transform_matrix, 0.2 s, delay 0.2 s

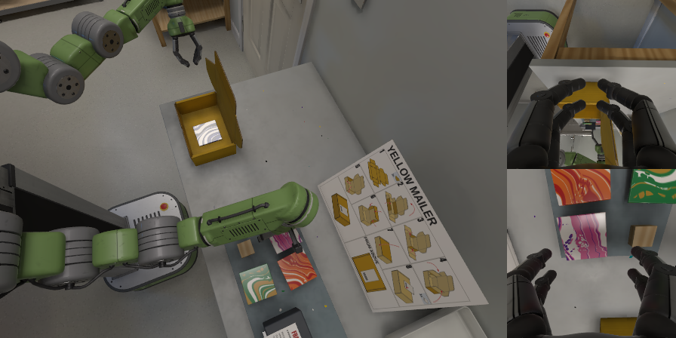R 584 -271 110, -1 1 -100, -100 1 1, 112, tips 18 -64 147, 18 64 147, -18 64 146, -18 -64 147. L 513 414 113, -1 -57 -82, 100 -2 0, 16, tips 18 16 146, 18 -16 146, -18 -16 147, -18 16 147. Base. Camera 447 -361 885, 16 34 -93, 93 -36 3
right matrix: -0.009 -1.000 -0.014 0.584 -1.000 0.009 0.006 -0.271 -0.006 0.014 -1.000 0.110; gripper: 0.112; thumb: 0.018 -0.064 0.147; index: 0.018 0.064 0.147; middle: -0.018 0.064 0.146; ring: -0.018 -0.064 0.147
left matrix: 0.019 1.000 -0.012 0.513 0.821 -0.022 -0.570 0.414 -0.570 0.001 -0.822 0.113; gripper: 0.016; thumb: 0.018 0.016 0.146; index: 0.018 -0.016 0.146; middle: -0.018 -0.016 0.147; ring: -0.018 0.016 0.147
base: 0.000 0.000 0.000

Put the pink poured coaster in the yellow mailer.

right matrix: 0.070 -0.998 0.000 0.596 -0.998 -0.070 -0.007 -0.295 0.007 0.000 -1.000 0.109; gripper: 0.113; thumb: 0.018 -0.065 0.147
left matrix: 0.019 1.000 -0.013 0.513 0.821 -0.023 -0.570 0.414 -0.570 0.001 -0.821 0.113; thumb: 0.019 0.015 0.146; index: 0.018 -0.015 0.146; ring: -0.018 0.017 0.146
